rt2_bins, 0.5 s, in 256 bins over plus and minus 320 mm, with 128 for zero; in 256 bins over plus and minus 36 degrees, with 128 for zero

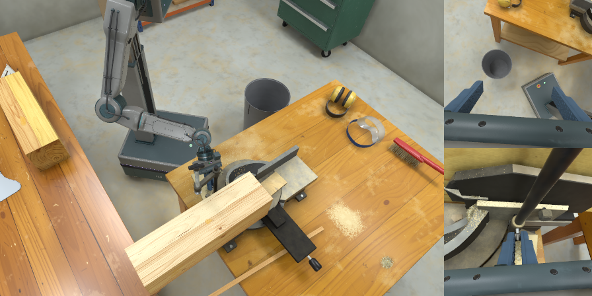R 425 -600 812, 30 -61 -73, -68 -68 29, 9. L 442 388 1322, 28 -30 -91, -52 -84 11, 110. Camera 526 -1190 1962, -6 56 -82, 99 17 4

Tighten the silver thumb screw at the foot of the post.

0 128 128 128 181 77 122 255 128 128 128 128 128 128 0
